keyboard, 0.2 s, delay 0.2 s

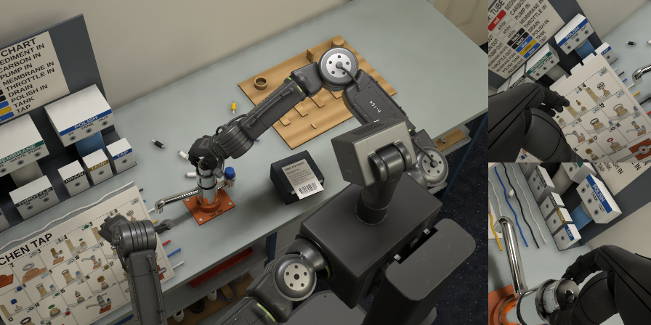R -97 1394 911, 5 100 5, -88 2 48, 34, tips 11 13 104, 20 60 105, 5 60 105, -9 36 47, -18 35 42. L -260 1296 641, 0 100 0, 65 0 -76, 81, tips 13 10 103, 18 -89 104, 3 -90 105, -11 -90 102, -24 -88 86. Base. Camera 1597, 0 83 55, 100 -1 0

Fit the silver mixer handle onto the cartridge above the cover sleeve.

R> f3 x16 thumb 1 1 -1 index 0 -2 0 middle -1 -3 -1
